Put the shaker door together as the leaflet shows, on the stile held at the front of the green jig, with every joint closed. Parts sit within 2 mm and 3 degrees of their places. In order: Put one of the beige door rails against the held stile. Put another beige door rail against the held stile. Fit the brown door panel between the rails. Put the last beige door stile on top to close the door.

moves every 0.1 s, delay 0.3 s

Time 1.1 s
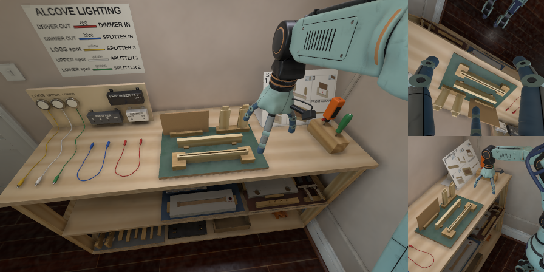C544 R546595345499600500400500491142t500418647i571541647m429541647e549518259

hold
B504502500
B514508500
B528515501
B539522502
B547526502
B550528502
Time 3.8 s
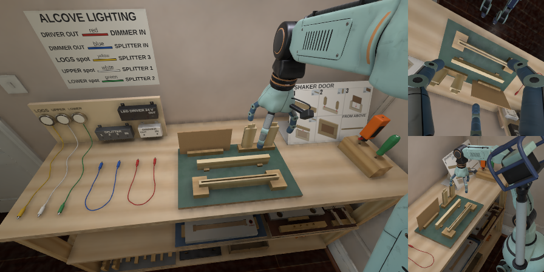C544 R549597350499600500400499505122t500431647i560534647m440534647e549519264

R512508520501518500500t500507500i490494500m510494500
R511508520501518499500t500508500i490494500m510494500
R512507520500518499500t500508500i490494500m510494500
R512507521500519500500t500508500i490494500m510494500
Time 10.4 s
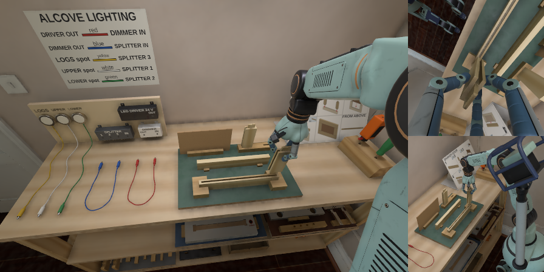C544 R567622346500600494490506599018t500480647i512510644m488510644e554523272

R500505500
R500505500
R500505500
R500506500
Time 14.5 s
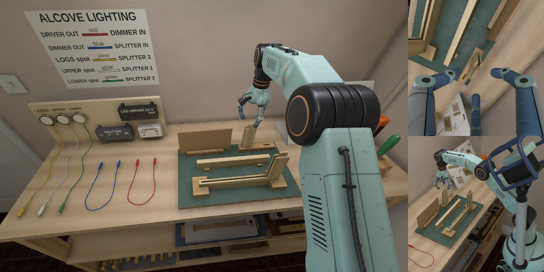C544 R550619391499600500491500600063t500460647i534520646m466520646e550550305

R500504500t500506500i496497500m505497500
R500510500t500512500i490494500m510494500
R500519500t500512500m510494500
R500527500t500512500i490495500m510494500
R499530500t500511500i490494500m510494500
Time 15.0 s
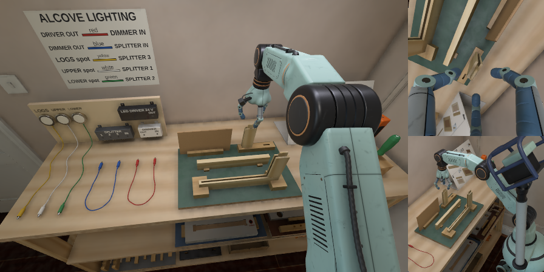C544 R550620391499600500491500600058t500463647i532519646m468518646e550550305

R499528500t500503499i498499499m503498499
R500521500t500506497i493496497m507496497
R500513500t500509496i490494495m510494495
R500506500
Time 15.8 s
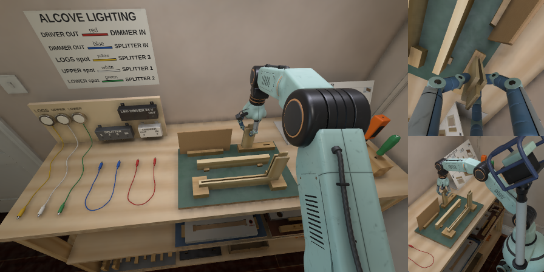C544 R550637391499600500491500600020t500480645i513510643m487510644e550553307

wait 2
R500495500i500494499m500493499
R500487500
R500474500
R499465499500499499500
R496464495500494499500i501493499m499494499
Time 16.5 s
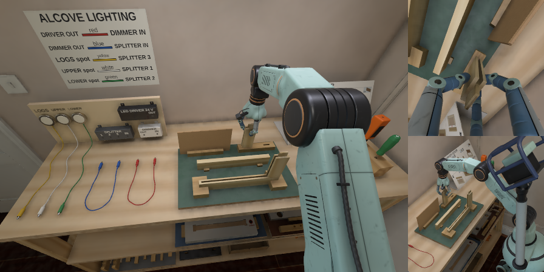C544 R550634391499600500491500600020t500479646i514510644m486509644e550552306

R492470491500487500500
R487482483500476500500
R482492476500466500500
R478497472500461500500
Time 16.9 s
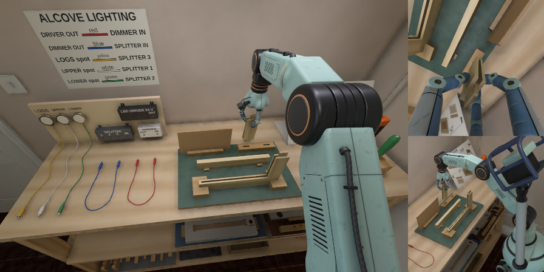C544 R548620389500600500481500598020t500479646i514509644m486509644e549547303

R476499469499458500500
R476499469499457500500
R475499469500457500500
R476499470500457500500t500508497i496497498m505496497
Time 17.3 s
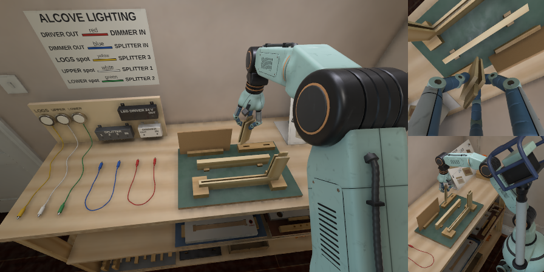C544 R539618378500600501431500573020t500479646i514509644m486509644e546537292

R477499471499458500500
R476500472499457499500
R476500473500457499500
R476500474500457499500t500508497i497495498m502495498
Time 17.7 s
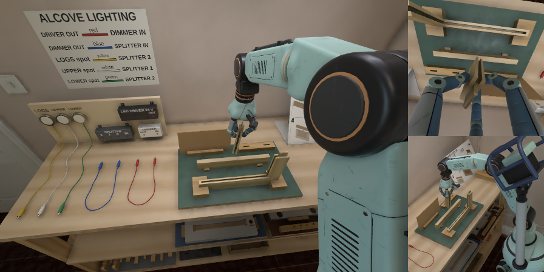C544 R529617365500600501401500516019t500479646i513510644m488509644e543529282

R477500476500457499500
R477500478501457499500
R477500478501457499500
R478500478501458499500
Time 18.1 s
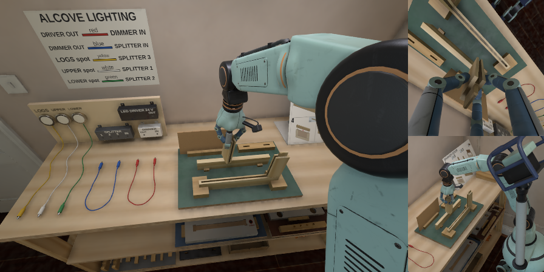C544 R518618354501600502412502453019t500479646i513510644m488509644e540524274

R478501478501458499500i499495498
R478501479501459499500
R479501481500461499500
R484503485500469500500i497496498m503496498
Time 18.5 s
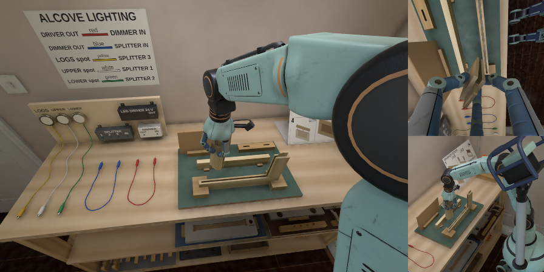C544 R508618344501600505459505409019t500479646i512509644m488509644e539521267

R489506489500478500500
R494508494500489500500
R497508498500496500500
R499505500500499501500
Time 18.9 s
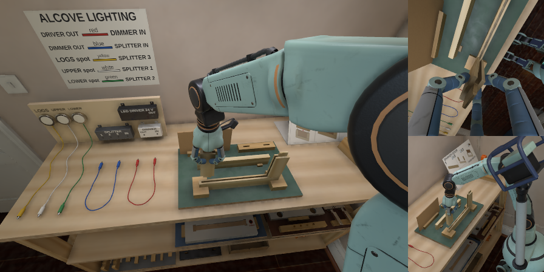C544 R501619337500600506505506400018t500479646i513509643m488510643e539520264

R500501500
hold
hold
hold
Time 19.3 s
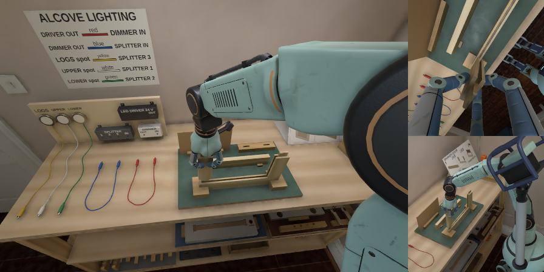C544 R500622336499600506509506401018t500479646i513510643m489510643e538520264

R500500500501500500500
R501501499502501499500
R501503499
R501505500501500500500
R500506500
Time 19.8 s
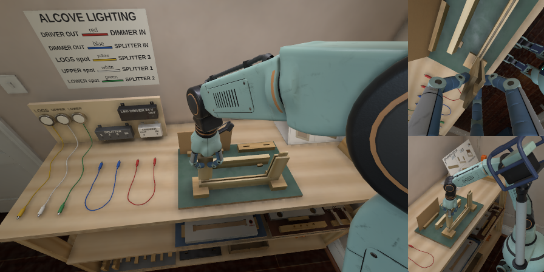C544 R500622336499600507508507401018t500479646i512510643m489510643e538520264

R500505500
R500505500
R500505500
R500505500
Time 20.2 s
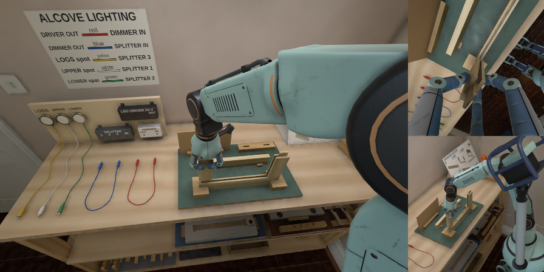C544 R500624336499600508508508401018t500479646i512510643m489510643e538520264

R500506500
R500506500
R500506500
R500505500m502495499
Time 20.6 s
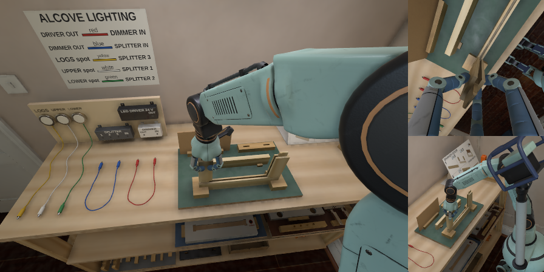C544 R500627336499600508508508401018t500479646i512510643m489510643e537521265

R500505500
R500505500
R500505500
R500504500
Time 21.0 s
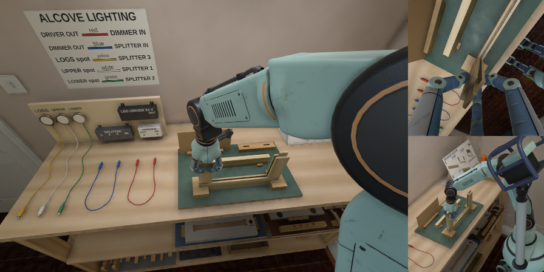C544 R500629336499600508508508401018t500479646i512510643m488510644e537521266

hold
hold
R500503500t500506498i499497500
Rt500502500i500499500m500499500
Rt500499500i501501500m499501500
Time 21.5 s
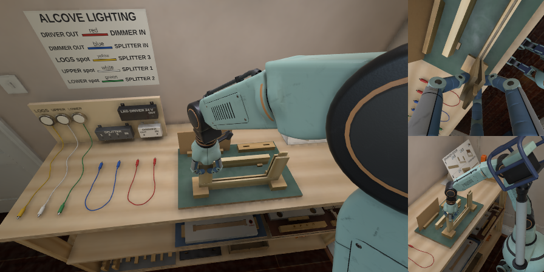C544 R500630336499600508508508401018t500479646i512509643m489509644e537521267

Rt500497499i503502500m497502500
Rt500495499i505502500m495502500
R500499500t500492500i511504502m487505502
R500493500t500494501i510503503
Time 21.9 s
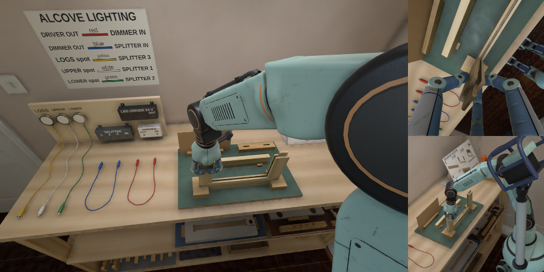C544 R500631336499600508508508401020t500477646i512511643m489511644e537522267

R500485500i508503502m491503502
R500472500i505502501
R500462500500501500500i503501501m497500501
R500464503500506500500
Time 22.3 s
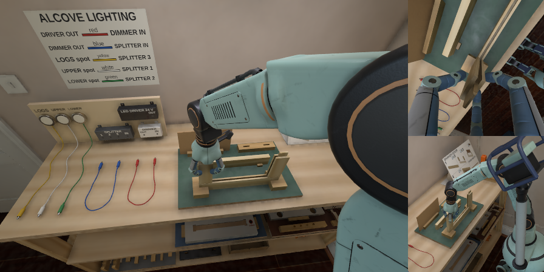C544 R500628336499600508508508401040t500470647i523514645m477515645e537521265

R500472507499513500500t500501500
R500483515498524501500
R500493521498534501500
R500500524498541501500
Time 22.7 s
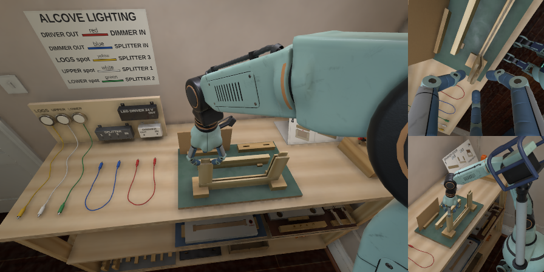C544 R500613338500600508498508400044t500470647i526515646m474515646e539519261

R500503525499544502500
R500504526499546502500
R500504526499546502500
R500504526499545501500
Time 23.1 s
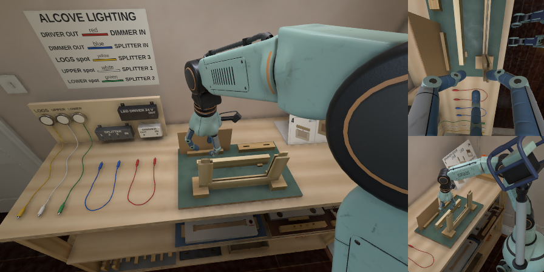C544 R500612347501600505444505417043t500470647i526515646m474515646e536523270

R500504526499545501500
R500504526499545502500
R500505526500546502500
R500505525500545501500
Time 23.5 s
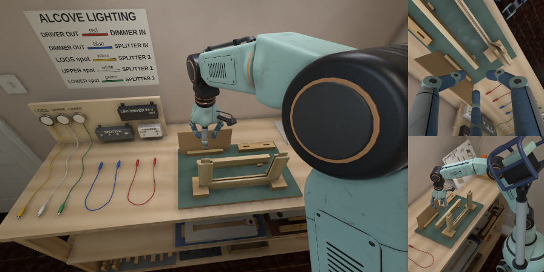C544 R501613359501600501404502472043t500470647i526515646m474515646e533529280

R500505525500545500500
R500506526501545500500
R501507526501545500500
R501506525501545500500
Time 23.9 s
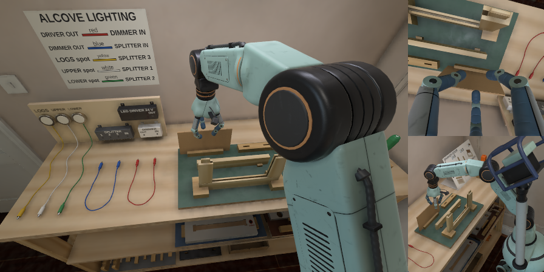C544 R501615370500600500408500540043t500470647i526515646m474515646e531537290

R500506525501544500500
R500508522501541501500
R500510520501536501500
R500510513500523500500
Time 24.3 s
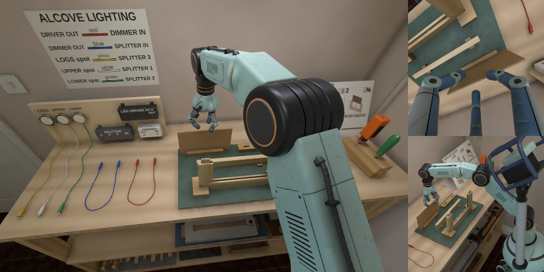C544 R501618381501600500454500589043t500470647i526515646m474515646e529547299

R500511506500512500500
R500507502
hold
hold
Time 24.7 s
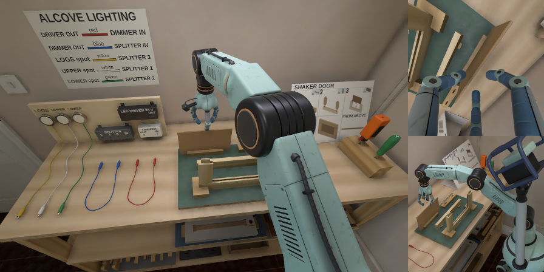C544 R501623387500600500491500600043t500470647i526515646m474515646e528554304

hold
hold
R499506500t500505500i496498500m504498500
R499513500
R499522499t500506500i496498500m504498500
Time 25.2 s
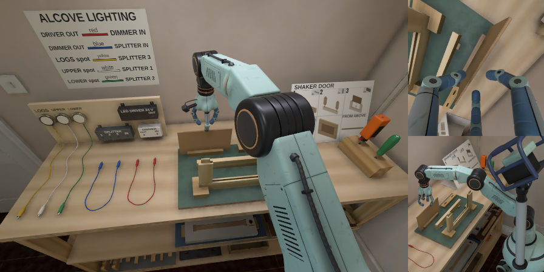C544 R501623387500600500491500600043t500470647i526515646m474515646e528554305

R499527499t500505500i496498500m504498500
R499524499t500505500i496497500m504498500
R499516499500500501500t500505500i496497500m504498500
R499507499t500505500i496497500m504497500
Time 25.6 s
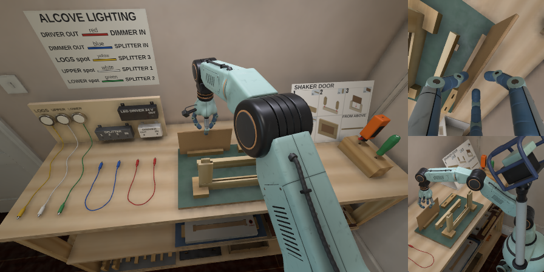C544 R501632387500600500491500600032t500477647i521513646m479513646e528555305

Rt500505500i496498500m504497500
Rt500505500i496498500m504497500
Rt500505500i496498500m504498500
Rt500505500i496498500m504498500
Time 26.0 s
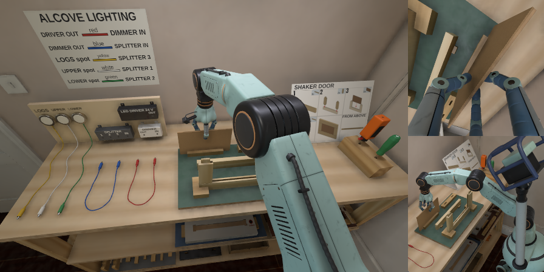C544 R500636387499600500491500600021t500483647i517510647m483510647e528556306

Rt500505500i496498500m504498500
Rt500501500i496497500m505497500
Ri500499500m505497500
Rt500500499m505496499
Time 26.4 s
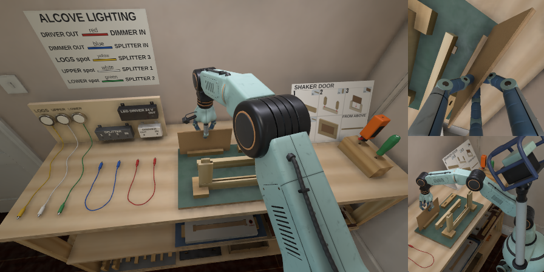C544 R500636387499600500491500600012t500488647i513508647m487508647e528556306

Rm506496499
Rm506496499
Rt500504498i496498498m504497497
Rt500509496i490494495m508494494
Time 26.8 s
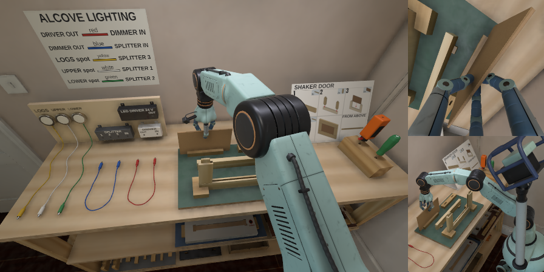C544 R500636387499600500491500600009t500487647i512507647m492506647e528556306

Rt500514493i485491491m513490489
R500499500t500515492i486491491m514489489
R500494500i488492492m513490490
R500486500i489492493
